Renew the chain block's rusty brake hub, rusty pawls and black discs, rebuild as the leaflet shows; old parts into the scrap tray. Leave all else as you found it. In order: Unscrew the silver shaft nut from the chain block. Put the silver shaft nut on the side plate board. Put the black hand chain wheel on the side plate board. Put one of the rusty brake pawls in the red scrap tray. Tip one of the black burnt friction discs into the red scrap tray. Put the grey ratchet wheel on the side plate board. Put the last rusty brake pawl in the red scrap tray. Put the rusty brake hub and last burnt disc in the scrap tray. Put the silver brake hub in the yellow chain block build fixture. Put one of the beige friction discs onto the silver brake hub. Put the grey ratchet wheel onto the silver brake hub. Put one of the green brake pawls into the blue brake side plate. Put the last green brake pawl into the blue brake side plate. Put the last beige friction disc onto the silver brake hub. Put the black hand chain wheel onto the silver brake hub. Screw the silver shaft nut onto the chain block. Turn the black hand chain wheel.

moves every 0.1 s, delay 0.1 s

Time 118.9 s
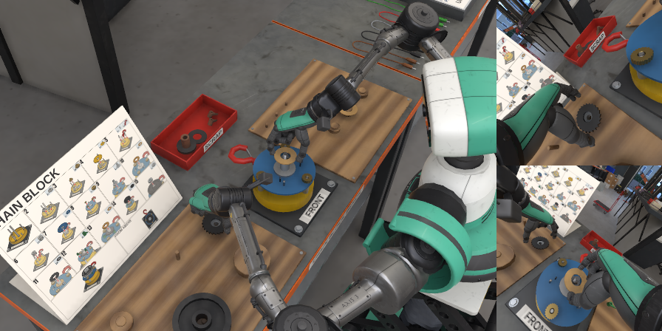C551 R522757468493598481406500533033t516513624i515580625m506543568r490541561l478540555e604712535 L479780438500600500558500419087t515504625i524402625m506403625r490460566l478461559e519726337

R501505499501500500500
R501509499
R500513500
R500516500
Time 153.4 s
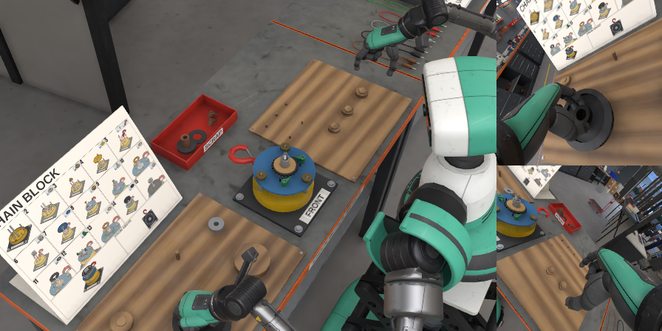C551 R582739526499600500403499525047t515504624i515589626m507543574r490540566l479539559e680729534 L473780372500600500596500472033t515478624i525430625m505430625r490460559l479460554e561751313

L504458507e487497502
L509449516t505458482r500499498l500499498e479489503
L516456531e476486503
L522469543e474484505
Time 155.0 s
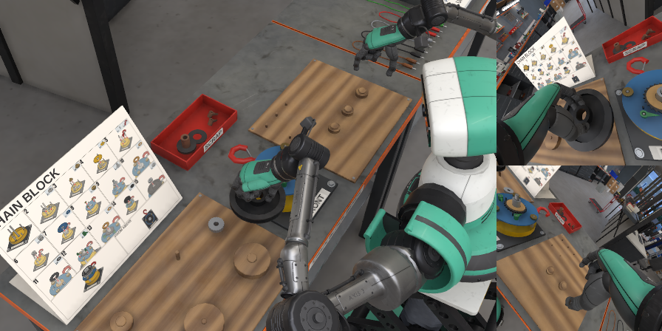C551 R582739525500600500403500525047t515504624i515589626m507543574r490540566l479539559e680729534 L505750434500600499596500472033t515478624i525430625m505431625r490457556l478458551e519712342

L528492553e489468559
L528493552e495471559
L526495548e500476556
L522498541e502484548
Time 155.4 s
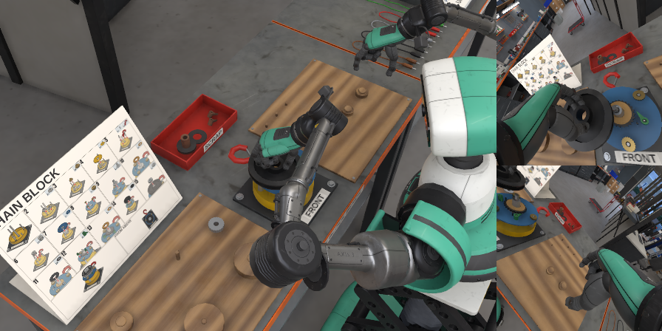C551 R581739526500600500403500525047t515504624i515589626m507543574r490540566l479539559e680729534 L516747455500600499596500472033t515478624i525430625m505431625r490457556l478458551e513698367

L514507526
L506515511
L501513500
L499505498
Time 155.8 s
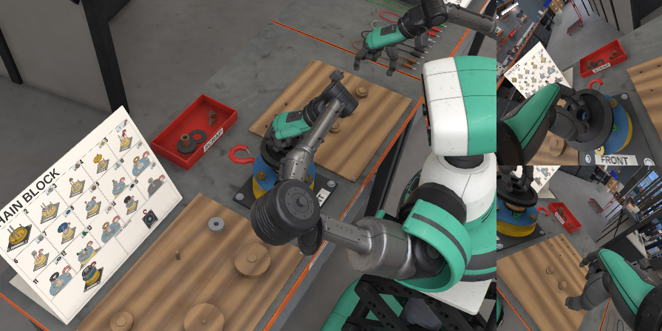C551 R582740526500600500403500525047t515504624i515589626m507543574r490540566l479539559e680729534 L523751468500600499596500472033t515478624i525430625m505431625r490457556l478458551e513695381

hold
hold
Lt504458482i496524491m501522490
hold
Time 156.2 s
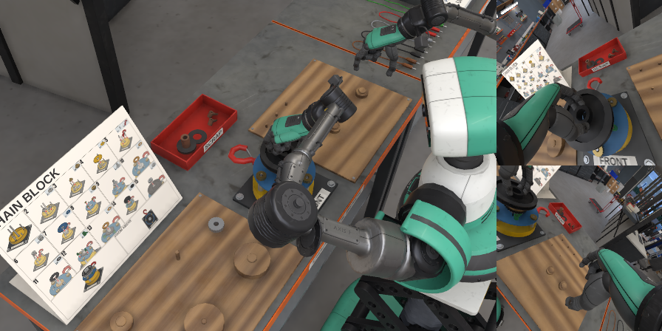C551 R582739525500600500403500525047t515504624i515589626m507543574r490540566l479539559e680729534 L522753467500600500596500472033t515478624i525430625m505431625r490457556l478458551e513696381

hold
hold
hold
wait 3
L500498500501500499500
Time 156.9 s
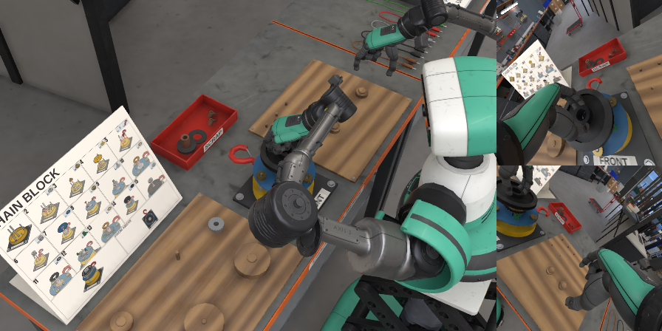C551 R582739526500600500403500525047t515504624i515589626m507543574r490540566l479539559e680729534 L522753467500600500596500472033t514478624i525431625m507430625r490457556l478458551e513696381

L499499500502500498500
L499502500
L500506500
L500510500
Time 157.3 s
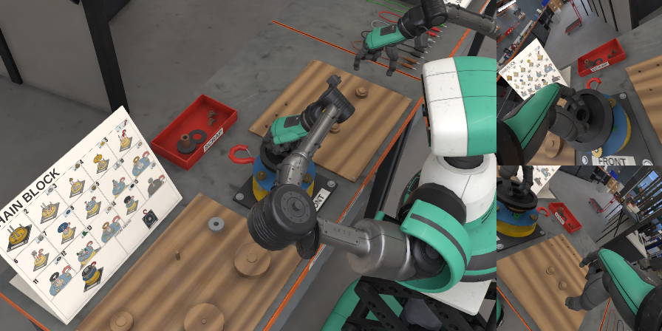C551 R582739526500600500403500525047t515504624i515589626m507543574r490540566l479539559e680729534 L522753467502600501596498472033t514478624i525431625m507430625r490457556l478458551e512697380

L501512500
L501512499
L501510499
L500506499
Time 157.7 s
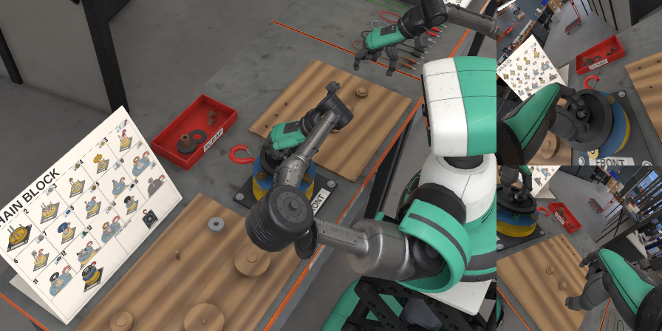C551 R582739526500600500403500525047t515504624i515589626m507543574r490540566l479539559e680729534 L522758467502600501596498472033t514478624i525431625m507430625r490457556l478458551e511699381

hold
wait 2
L500500500t504467489i497518495m499517494
Lt501488498i499506499m500506499
L500499500t500501500i500499500m500499500
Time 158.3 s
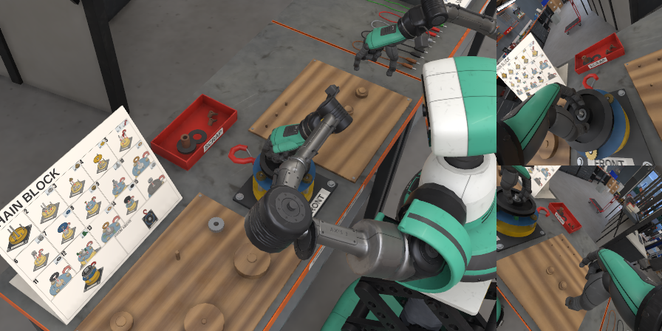C551 R582739525500600500403500525047t515504624i515589626m507543574r490540566l479539559e680729534 L522760467502600501596499472033t514479624i525431625m506431625r490457556l478458551e511700381

L500496500t500501500i500499500
L498482498t500501500i500498500m500498500e505491495
L494469495t500501500i500498500m500498500
L479472485t500505500i500495500m500495500r500501501l500501501
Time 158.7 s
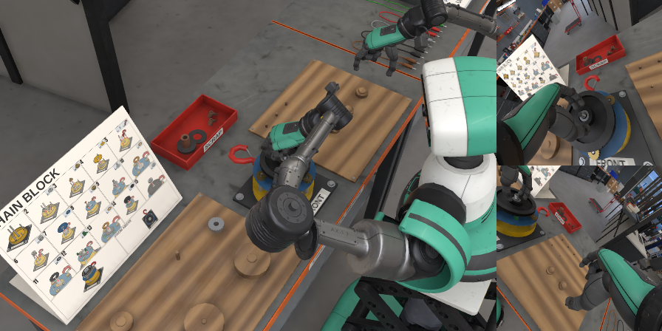C551 R582740526500600500403500525047t515504624i515589626m507543574r490540566l479539559e680729534 L521756467502600501596499472038t514481625i525428626m506428626r490457556l478458551e512699381

R501499499 L462486474t501508500i499490500m500490500r500501502
L451501468t501509500i499489500m500489500r500502506l501502505
L450510467t501505500i499493500m500493500r500501504l501501504e501521457
L453519468r500501507
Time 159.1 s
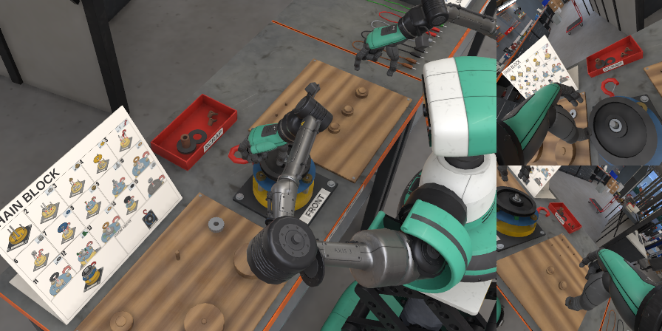C551 R582739525500600500403500525047t515504624i515589626m507543574r490540566l479539559e680729534 L507752457502600502596498472057t515490625i524418626m506418626r490459560l478460554e512702367

L456525470499500501500r500501505l500500502
L460533472t500499500r500501504
L462537475499500502500l500500502
L468540478l500500502
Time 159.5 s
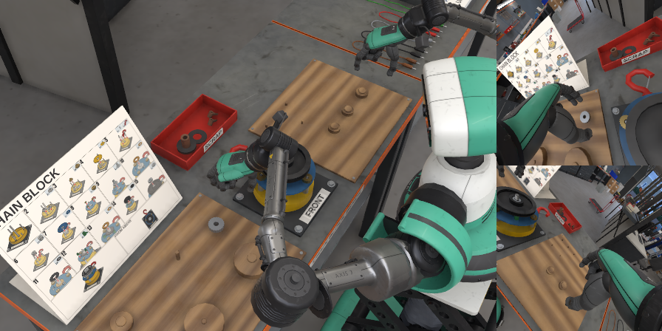C551 R582739525500600500403500525047t515504624i515589626m507543574r490540566l479539559e680729534 L489762445502600500596498472059t515490625i524417626m506417626r490460565l478460557e513712353

L474541482r500500501e504515486
L482539488
L488533492l501500501
L494520497
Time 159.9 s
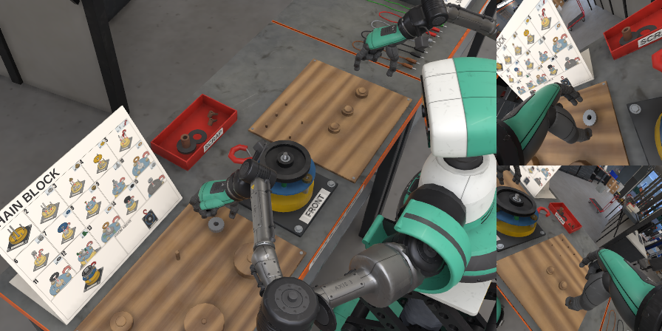C551 R582739525500600500403500525047t515504624i515589626m507543574r490540566l479539559e680730534 L480778439501600500596499472058t515490625i524417626m506417626r490460566l478460559e514719347

hold
hold
L501499500
hold
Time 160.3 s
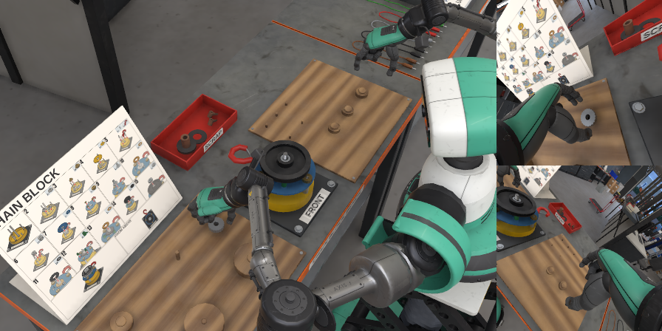C551 R582739525500600500403500525047t515504624i515589626m507543574r490540566l479539559e680730534 L479782438500600500596500472058t515490625i524417626m506417626r490460566l479460559e514720346

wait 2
L501507499t500496500i500505500m500506500
L502514499
L502518499t500496500m500506500
L500515500t500496500i500505500m500506500
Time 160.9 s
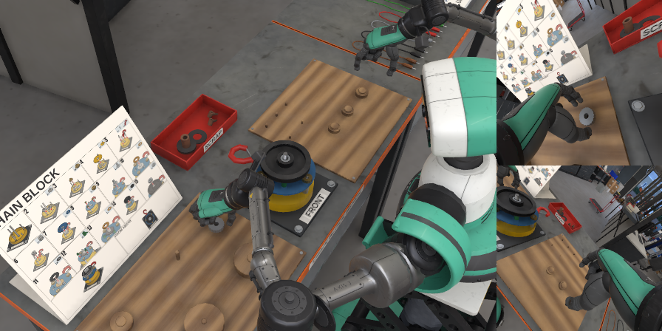C551 R582739525500600500403500525047t515504624i515589626m507543574r490540566l479539559e680730534 L479785438500600500596500472052t515487625i524420626m506421626r490460566l479460559e514721346

L500510500t500496500i500505500m500506500
Lt500496500i500506500m500506500
Lt500495500i500506500m500506500
Lt500495500i500506500m500501500
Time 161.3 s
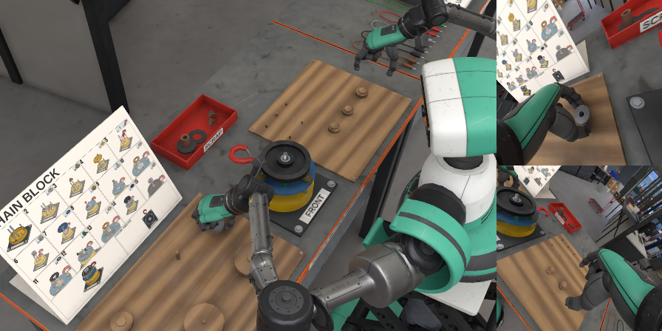C551 R582739525500600500403500525047t515504624i515589626m507543574r490540566l479539559e680730534 L479789438500600500596500472041t515483625i524426626m506428626r490460566l479460559e513723347

Lt499495500i500506500
Lt500498499i500502499m500503499
Lt500492498i499504498m500506498r500500499l500500499
Lt501485497i499507498m500509497r500500497l500500497
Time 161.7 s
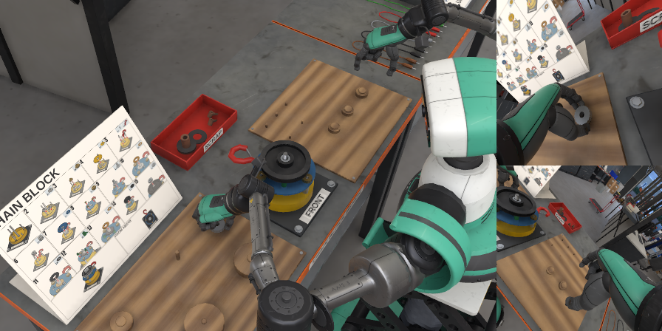C551 R582739525500600500403500525047t515504624i515589626m507543574r490540566l479539559e680730534 L479789438500600500596500472036t515480625i524430626m506429626r490460566l479460559e513722347

Lt502481496i499509498m500509497
Lr500500497
Lr500500497l501500498
L500497500l501499498
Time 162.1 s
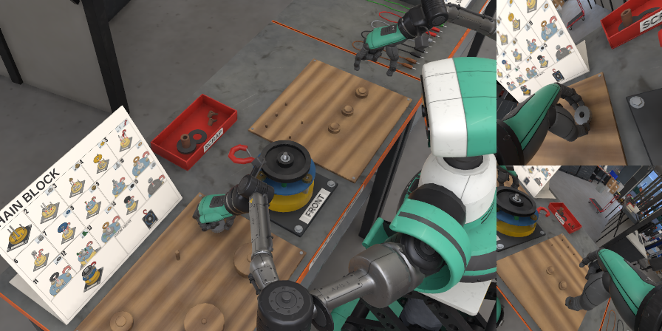C551 R582739525500600500403500525047t515504624i515589626m507543574r490540566l479539559e680730534 L479789438500600500596500472033t515479624i524431625m507431625r491460563l479460556e513723347

L501485501r500500497l500499498
L503471501r500500497l500500498
L505457503e503488499
L508450505500498501500r499499497l500499498e502483502
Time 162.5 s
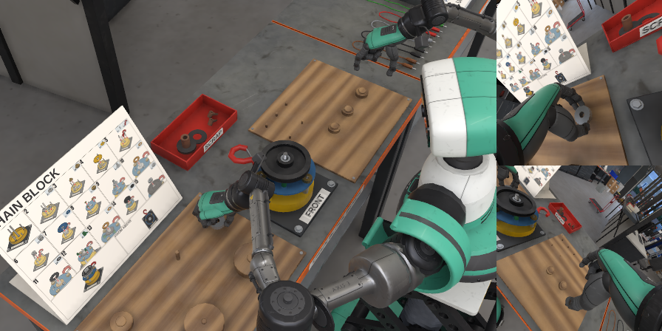C551 R582739525500600500403500525047t515504624i515589626m507543574r490540566l479539559e680730534 L480784438501600500596500472033t515479624i524431625m507431625r491460560l479460554e514722346

L515450510500492500500e498477513
L524456515500486500500
L530460520500481500500r500499499l500499499
L534463523499477500500
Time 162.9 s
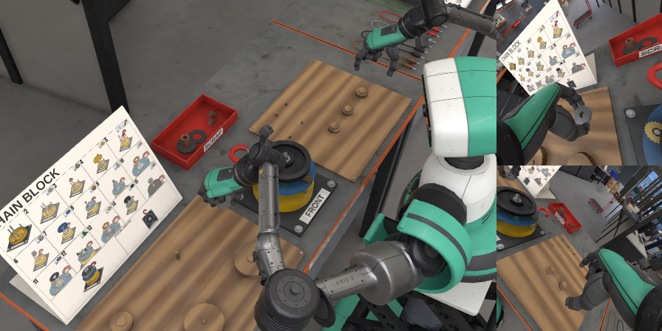C551 R582739525500600500403500525047t515504624i515589626m507543574r490540566l479539559e680729534 L485765442500600501598500481033t515479624i524431625m507431625r490459557l479459552e513714350

L537468525499476499500e496466552
L539472527500477500500t502482496r500499499
L542480528500479500500e506468555
L544488530500480499500e516462556
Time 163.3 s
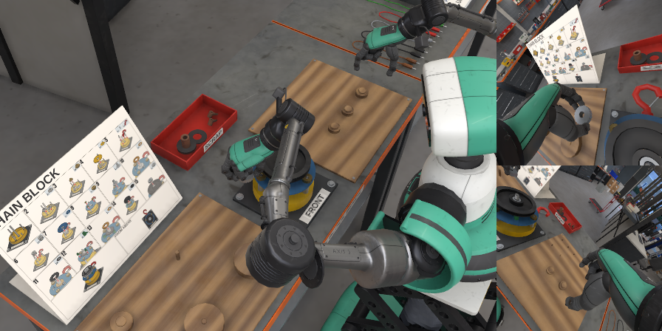C551 R582739525500600500403500525047t515504624i515589626m507543574r490540566l479539559e680729534 L499752451500600500599500513033t515479624i524431625m507431625r490458556l478458551e512701369

L544495530500482499500e526458555
L542499529500485500500e532461550
L533503522500489500500e528472539
L523506515500492500500e518486527
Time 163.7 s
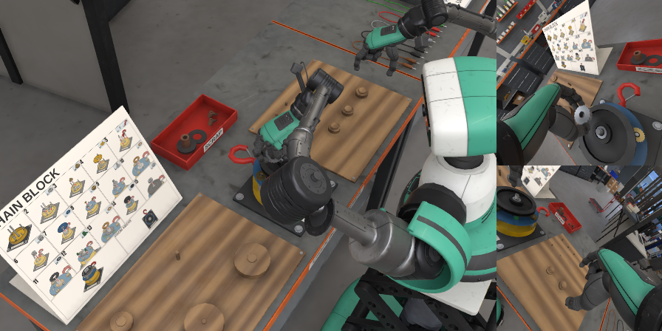C551 R582739525500600500403500525047t515504624i515589626m507543574r490540566l479539559e680729534 L516749463500600500593500537033t516479624i524431625m507431625r490458556l478458551e520686390

L510505506e507496514
L503503502e502500505
hold
hold
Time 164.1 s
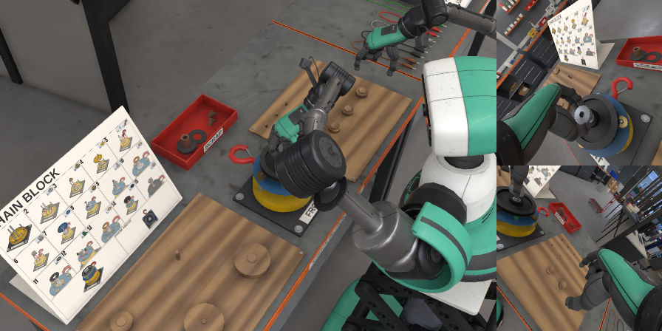C551 R582739525500600500403500525047t515504624i515589626m507543574r490540566l479539559e680729534 L522751467499600500590501544033t516479624i524431625m507431625r490458556l478458551e525682398

hold
hold
hold
hold
